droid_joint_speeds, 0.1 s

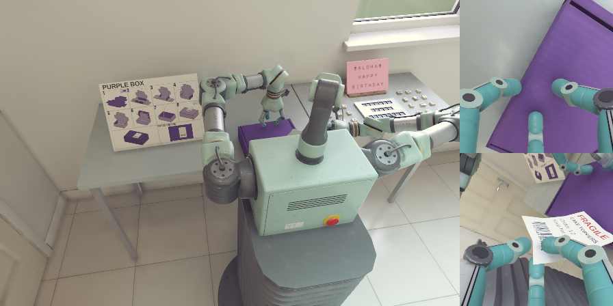R joints 117 78 -148 132 -159 -29 52, 348 -163 964, 22 95 -20, 4 -22 -98, 15, tips 0 -15 147, 13 8 146, -13 8 147. L joints 95 2 -97 77 -120 100 -74, 534 -61 897, 8 1 -100, -47 -88 -4, 42, tips 0 28 147, 24 -14 147, -26 -16 147. Torso joints 307. Base. Camera -428 261 1724, 69 -10 -72, -16 -99 -2

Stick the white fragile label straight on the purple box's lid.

[-0.19, -0.34, 0.33, -0.11, 0.12, 0.17, -0.23, 0.89, 0.000, 0.000, 0.000, 0.000, 0.000, 0.000, 0.000, 0.000, 0.000, 0.21, 0.03, 0.03, -0.10, 0.15, 0.13, -0.20, 0.73, 0.000, 0.000, 0.000, 0.030, -0.020, 0.000, -0.027, -0.008, 0.009, 0.000, 0.000, 0.000, 0.00]
